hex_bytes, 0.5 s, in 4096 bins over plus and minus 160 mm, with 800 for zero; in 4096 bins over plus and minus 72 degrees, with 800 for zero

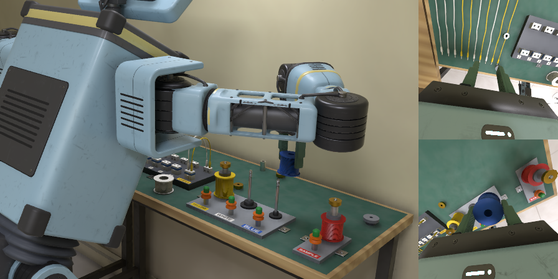R 221 441 1249, 3 100 2, 46 1 -89, 56. L -318 444 1672, -1 100 0, 73 0 -68, 39. Base. Camera 605, 1 30 95, 100 -3 0

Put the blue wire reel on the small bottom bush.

6A07ED8A480286E7FF936800800800800800800A43800800800
